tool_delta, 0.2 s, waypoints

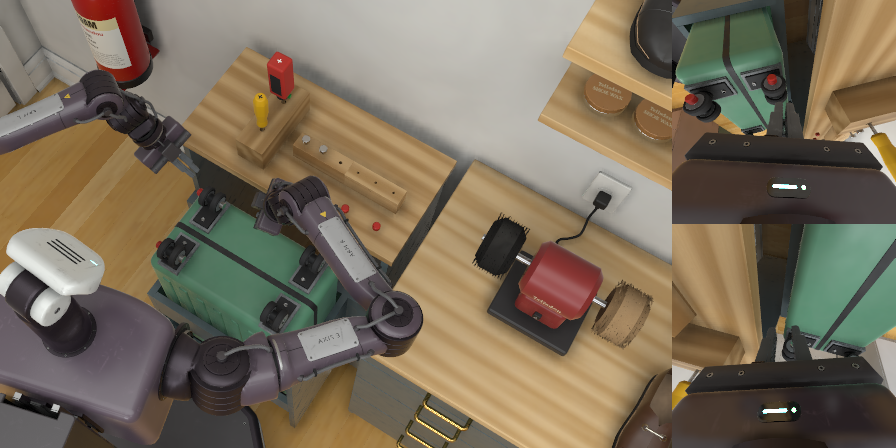R -105 1574 742, -28 89 37, -33 27 -90, 21. L -266 1542 820, 52 84 -15, 65 -27 72, 4. Base. Camera 2448, 3 91 41, 100 -3 0

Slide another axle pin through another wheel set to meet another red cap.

R551483463511526463513 L454533480488518535530 B500500500
